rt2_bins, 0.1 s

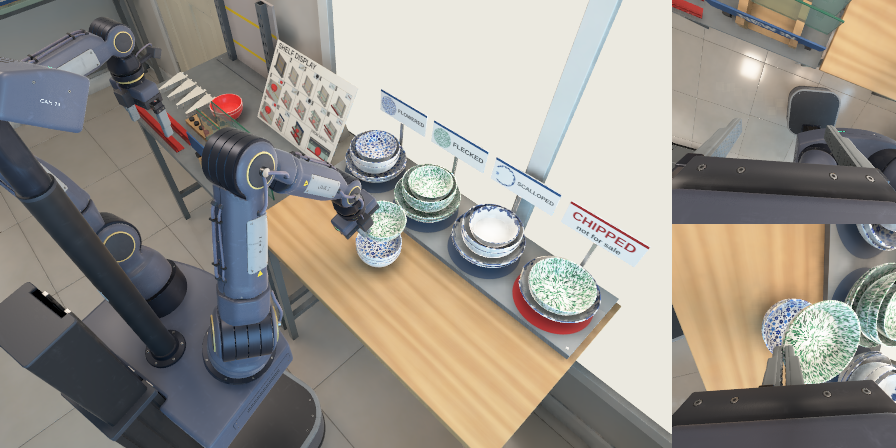R 468 -219 153, 30 -8 -95, 92 -24 31, 4. L 329 308 383, 0 0 -100, 0 -100 0, 110. Base. Camera -150 -604 1084, 50 38 -78, 56 -83 -5

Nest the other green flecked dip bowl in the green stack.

0 143 126 134 128 128 128 254 128 128 128 128 128 128 0 128 128 128
